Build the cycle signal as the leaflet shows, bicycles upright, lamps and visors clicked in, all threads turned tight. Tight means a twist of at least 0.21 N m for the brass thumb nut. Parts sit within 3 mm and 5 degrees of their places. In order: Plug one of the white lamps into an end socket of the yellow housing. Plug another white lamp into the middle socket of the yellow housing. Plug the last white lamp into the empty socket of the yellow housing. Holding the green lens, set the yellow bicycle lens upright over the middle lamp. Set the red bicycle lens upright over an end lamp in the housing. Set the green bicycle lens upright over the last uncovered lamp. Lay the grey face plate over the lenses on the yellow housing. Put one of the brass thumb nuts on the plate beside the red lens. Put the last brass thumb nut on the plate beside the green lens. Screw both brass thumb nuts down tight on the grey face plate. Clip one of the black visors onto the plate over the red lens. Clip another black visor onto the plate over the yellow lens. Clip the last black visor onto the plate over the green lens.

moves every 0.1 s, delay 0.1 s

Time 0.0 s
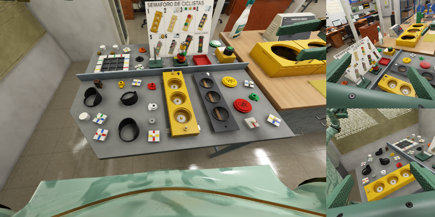C558 R575533313406526520522505597110e629570251 L467503312571519568557541429110e369527251

hold
R500497499e502495497 L500497499
R500491498e505485493 L500491498e502498504
R500483498e507474490 L500483497e504495506
R500477498501500500500e507467490 L500477498501500500500e505489506
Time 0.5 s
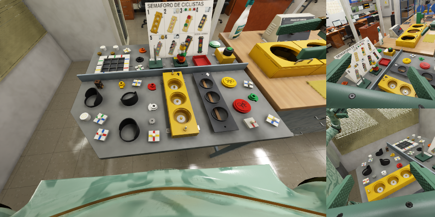C558 R575532314406526520522505597110e630567250 L467502312571519568557540429110e370529254

R500472499e507464492 L500472499e506484505
R500475499e505468494 L500475499e505484504
R500479500e503472495 L500479500e504485502
R500479500e503473495 L500479500e504484501
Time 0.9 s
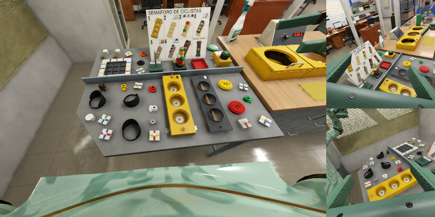C558 R575531317406526520522504597110e632562250 L467501315571519568557541429110e371532259

R500480500e502474495 L500480500e503484500
R500479500e502473495 L500480500e503483500
R500479500e503471495 L500479500e503483501
R500481500e503473495 L500481500e503485501
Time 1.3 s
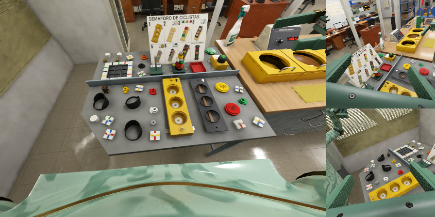C558 R575531320406526520522504597110e633559251 L467501318571519568557541429110e373534262

R500483501499500500500e502475496 L500482501e503486501
R500486501e501477495 L500487501499500500500e502488499
Re501484495 L500493501e502494500
Le501500501
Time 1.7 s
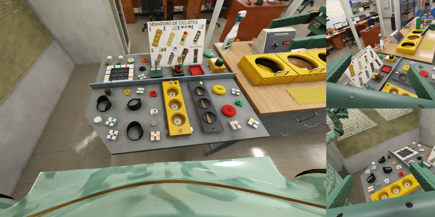C558 R574533323406526520522505597110e634558251 L466503321571519568557541429110e373537264

hold
hold
hold
hold
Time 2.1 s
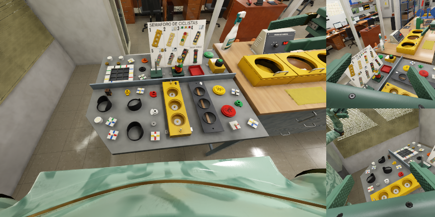C558 R574533323406526520522505597110e634558251 L467503321571519568557540429110e374537264

hold
L503500498500502499500
L507501497499504498500
L511502495498506496500e500501500
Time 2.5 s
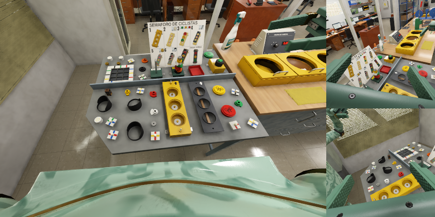C558 R574533323406526520522505597110e634558251 L468503320573518566556539427110e374538265

L514502493497509494500e500503500
L516501490496511492500e500504500
L518500489496512490500e501505501
L519498488495513487500e501507501
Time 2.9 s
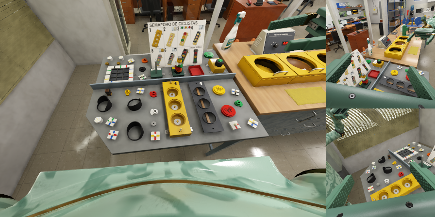C558 R574533323406526520522505597110e634558251 L475504317584513553548529418110e374539265

L519496488493514484500e502508502
L517492489492514480500e502510502
L513489492491512477500e503510502
L508486497489510475500e502513502
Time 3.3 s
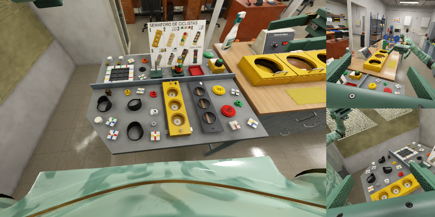C558 R574533323406526520522505597110e634558251 L482501313593493536536508407110e375543266

L502484503486508472500e503512502
L496485512484505470500e503513502
L488488523482500469500
L480495534479495468500e504514501
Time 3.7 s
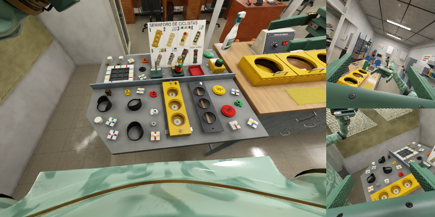C558 R574533323406526520522505597110e634558251 L480495318586462535526473407110e376547266

L473506543477491469500e504516500
L468521552474486471500e504516500
L463536557471482474500
L460554557469478478500
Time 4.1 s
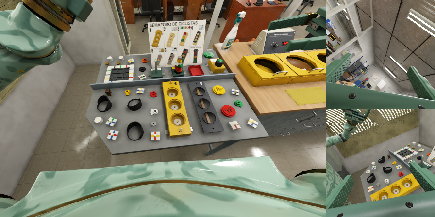C558 R574533323406526520522505597110e634558251 L467503339557449565520432429110e378554266

L458572552467475483500
L458587542465473488500e504515498
L458599530463473494500e504513498
L460605515462474499500e504513498
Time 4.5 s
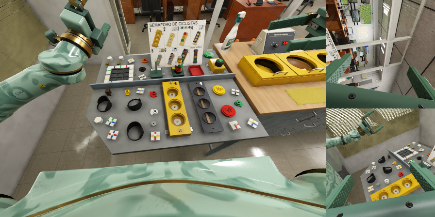C558 R574533323406526520522505597110e634558251 L450538357519483597521405479110e379560265

L462608499462475504500e505514498
L465605483462478509500e505514497
L468597470463481513500e505513497
L471587461464485515500e505513497
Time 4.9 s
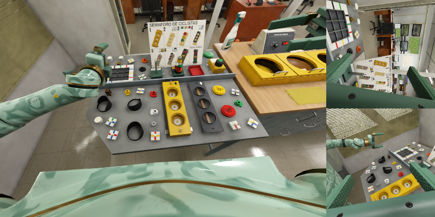C558 R574533323406526520522505597110e634558251 L435582351486536592529412538110e381566263

L474576456466488517500e505512498
L476565453468492518500e504511497
L479554452470495517500e504510496
L482543454473498516500e503510496
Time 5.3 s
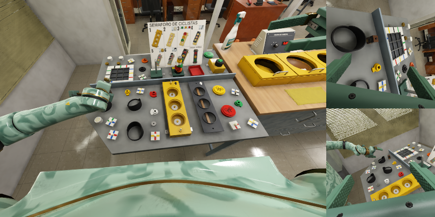C558 R574533323406526520522505597110e634558251 L425611332463567565539448576110e382571261

L484534458476500515500e503509497
L487526463479501514500e503508498
L489520469482502512500
L492515474484503510500
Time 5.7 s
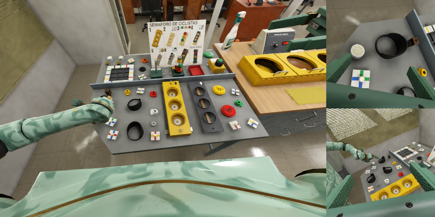C558 R574533323406526520522505597110e634558251 L419623316449575543548483586110e383574260

L494511480488503508500
L495507486491502506500
L497504491494501503500
L498502496
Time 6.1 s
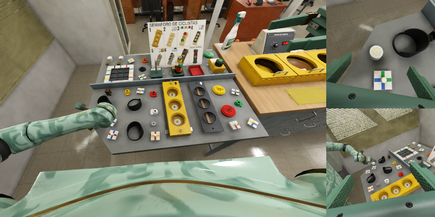C558 R574533323406526520522505597110e634558251 L417627310444576534551499586110e384575259

L499500499
hold
L500499500
hold
R499499500
R498498501501500501500
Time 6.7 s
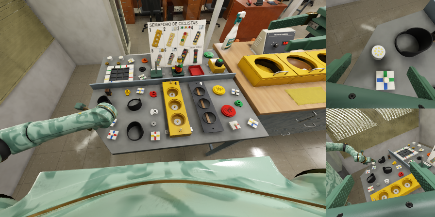C558 R574533323406526520522505597110e634558251 L417627309444576534551500586110e383575259

R495496502502500502500e500498501
R492493504503500504500e500497502
R490490507504501506500e500498502
R487487509505501508500e499499505
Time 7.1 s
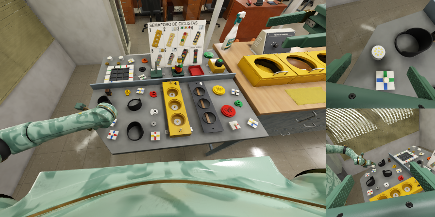C558 R571531325404520521522502597110e634557252 L417627310444576534551500586110e383575259

R485484511505502510500e499499505
R483481512505503512500e499498505
R482479514505504514500e499498506
R483477516504505515500e499497507
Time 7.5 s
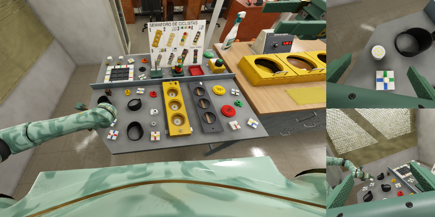C558 R564523330403503526526499597110e634556254 L417627309444576534551500586110e383575259

R484476520502507516500e499496507
R486477523500509517500e498497508
R489479526498511518500e498497508
R493483529496513518500e499497506
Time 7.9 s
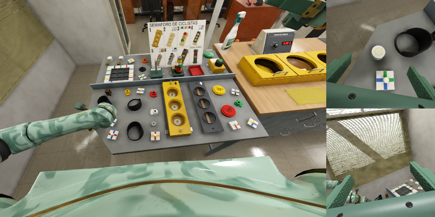C558 R558514340409481537537506593110e633554258 L417627309444576534551500586110e383575259

R496488532493516518500e499495506
R500497535489518516500e499494506
R504507538486519514500e499494507
R507517538483520511500e499493507
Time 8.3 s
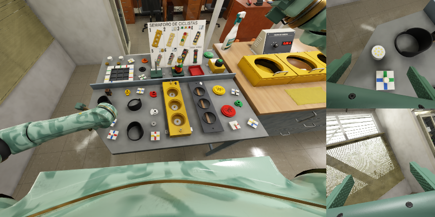C558 R558512354427468561554528579110e632552261 L417627309444576534551500586110e384575259

R509529537480521508500e499493506
R512540533478522505500e499492506
R515550527476522501500e499493505
R517558520474522497500e500492504
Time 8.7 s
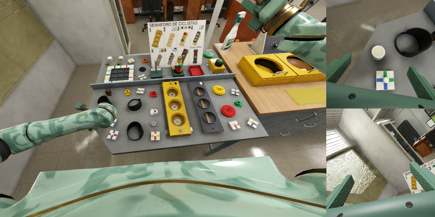C558 R563528368453486587571553547110e632550264 L417627309444576534551500586110e384575259

R518564511473520494500e500491504
R520566502473519491500e500491504
R521565494473517489500e500493503
R522562486474515487500e499492504
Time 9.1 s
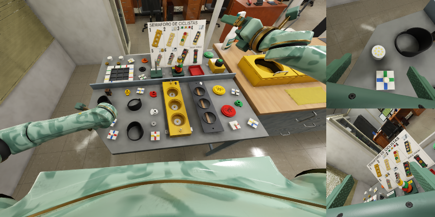C558 R572555370479526594584554504110e632546265 L417627309444576534551500586110e383575259

R523559479475513485500e500494502
R523552475476511485500e500495502
R522545473478509485500e499494503
R521538472480507486500e499494503
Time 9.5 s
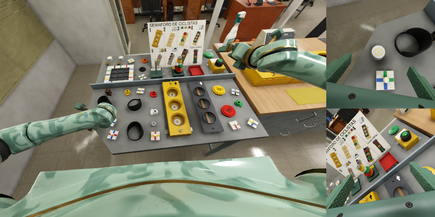C558 R581578360503558581591531474110e632544266 L417627310444576534551500586110e383575259

R520530473482506487500e500494502
R518524475484504488500e500497501
R515517479487503490500e499497502
R511513483490502492500e499497502
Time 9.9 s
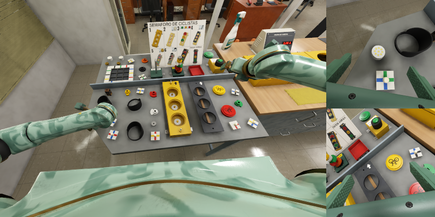C558 R589589349519574565593508464110e632542266 L417627310444576534551500586110e383575259

R508508488493501494500
R505505492496501496500
hold
hold
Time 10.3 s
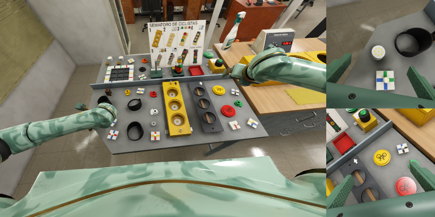C558 R591592346524576560593500462110e632542266 L417627310444576534551500586110e384575259

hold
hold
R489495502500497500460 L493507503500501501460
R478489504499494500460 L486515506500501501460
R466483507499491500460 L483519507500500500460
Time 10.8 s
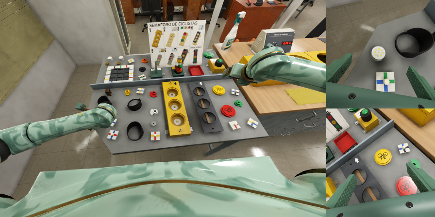C558 R586590347522577560594500466071e630542269 L414630311443575534552500586077e383575258

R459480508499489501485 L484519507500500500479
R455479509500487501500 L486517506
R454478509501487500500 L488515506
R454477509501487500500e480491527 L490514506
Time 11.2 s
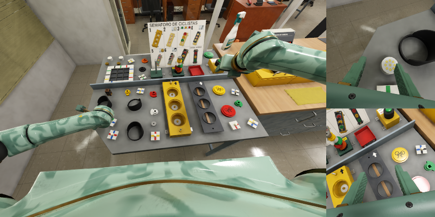C558 R568581351511577563599500483056e624541279 L408638314443575534552501586056e382575257

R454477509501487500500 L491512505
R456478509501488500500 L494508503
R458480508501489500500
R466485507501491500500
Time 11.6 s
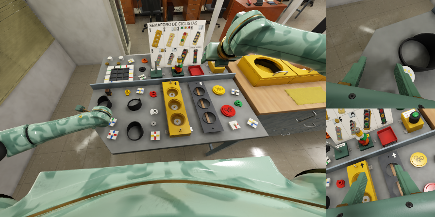C558 R549572355500576565600500500056e614537290 L405639316443574536552498586056e381574257

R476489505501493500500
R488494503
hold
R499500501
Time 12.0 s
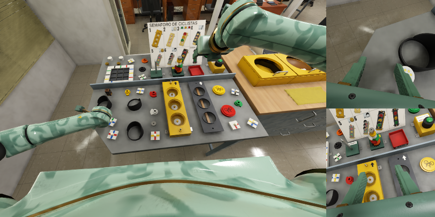C558 R543569356496576565600500507056e611536293 L406639316444574536552498585056e381574257

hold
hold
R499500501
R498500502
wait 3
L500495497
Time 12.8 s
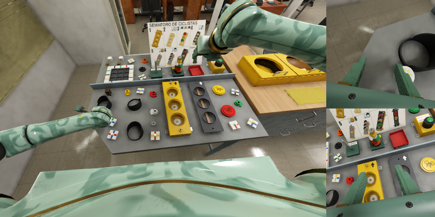C558 R543569356496576565600500506056e611536293 L406639316444574536552498585056e381574257

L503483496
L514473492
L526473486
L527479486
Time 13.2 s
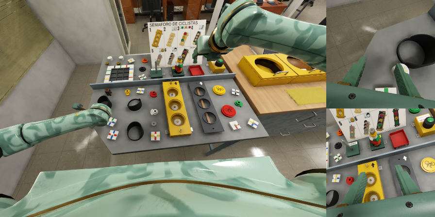C558 R543569356496576565600500506056e611536293 L411631312444575534552500585056e381574257

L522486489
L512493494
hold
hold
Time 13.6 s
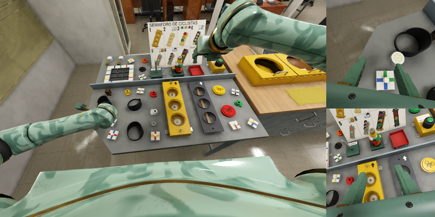C558 R543569356496576565600500506056e611536292 L417627309444575534552500585056e384576259

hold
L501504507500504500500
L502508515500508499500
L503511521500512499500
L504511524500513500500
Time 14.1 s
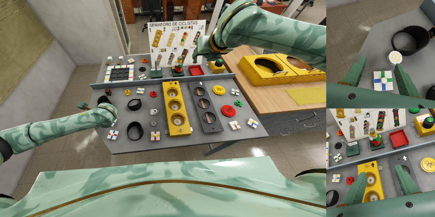C558 R543569356496576565600500506056e611536292 L418629314447576538558500581056e384575260

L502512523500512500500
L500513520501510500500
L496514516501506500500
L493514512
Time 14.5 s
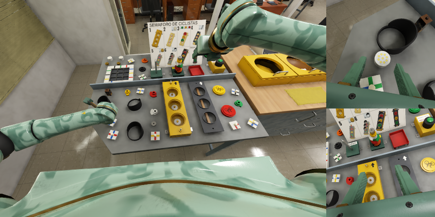C558 R543569356496576565600500506056e611536292 L418635323453575546570501571056e384575261

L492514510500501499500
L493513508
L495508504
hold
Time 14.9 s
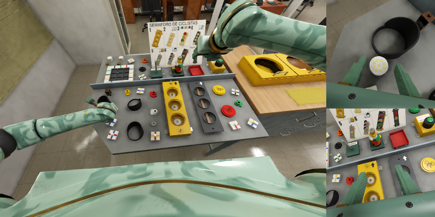C558 R543569356496576565600500506056e611536292 L415641327454575546571500571056e385575261

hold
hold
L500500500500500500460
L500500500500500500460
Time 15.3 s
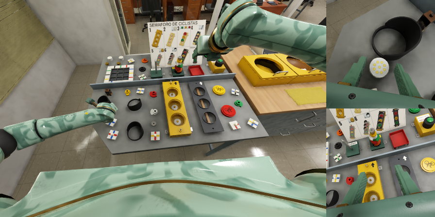C558 R543569356496576565600500506056e611536292 L414641327454575546571500570056e385575261

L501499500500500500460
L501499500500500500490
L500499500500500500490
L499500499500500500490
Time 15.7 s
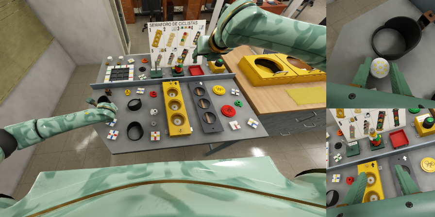C558 R543569356496576565600500506056e611536292 L415641327454576546571500570036e385575262

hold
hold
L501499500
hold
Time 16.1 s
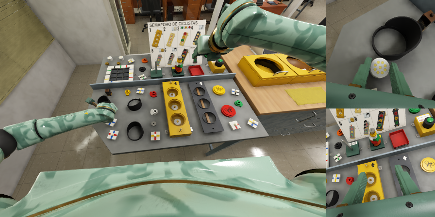C558 R543569356496576565600500506056e611536292 L414641327454576546571500570036e385575261

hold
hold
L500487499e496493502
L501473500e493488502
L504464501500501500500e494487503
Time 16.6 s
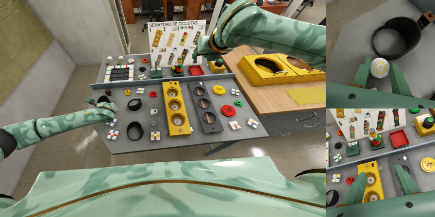C558 R543569356496576565600500506056e611536292 L415637327454575547571500570036e383572262

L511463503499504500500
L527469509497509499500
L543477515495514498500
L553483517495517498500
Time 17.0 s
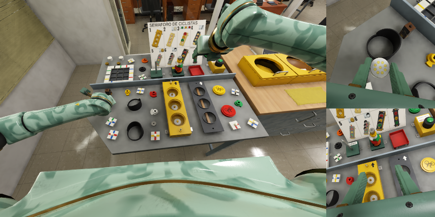C558 R543569356496576565600500506056e612536293 L423624330459577548577501563036e385569267

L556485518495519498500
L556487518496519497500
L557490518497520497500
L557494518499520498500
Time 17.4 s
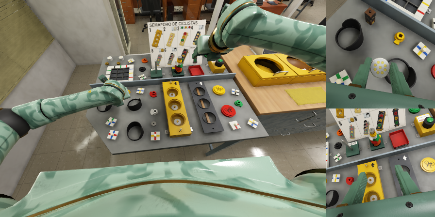C558 R543569356496576565600500506056e611536293 L446618338475582551591502540036e396570278

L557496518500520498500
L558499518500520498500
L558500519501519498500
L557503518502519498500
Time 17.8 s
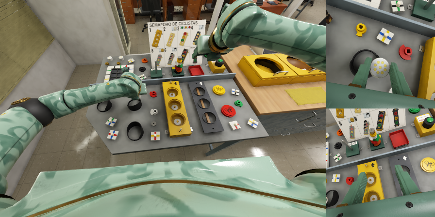C558 R543569356496576565600500506056e611536292 L470617346492583555599501513036e410570287

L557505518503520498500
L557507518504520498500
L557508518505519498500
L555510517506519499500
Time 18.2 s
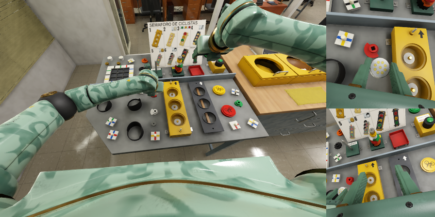C558 R543569356496576565600500506056e611536292 L495619354510581558599499484036e426571292

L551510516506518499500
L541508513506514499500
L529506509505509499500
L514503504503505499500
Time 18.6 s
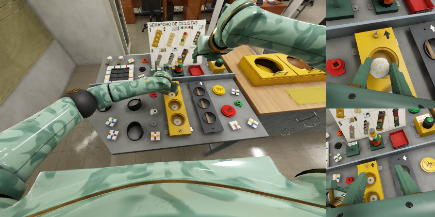C558 R543569356496576565600500506056e611536292 L514623360524576560593500463036e439571293

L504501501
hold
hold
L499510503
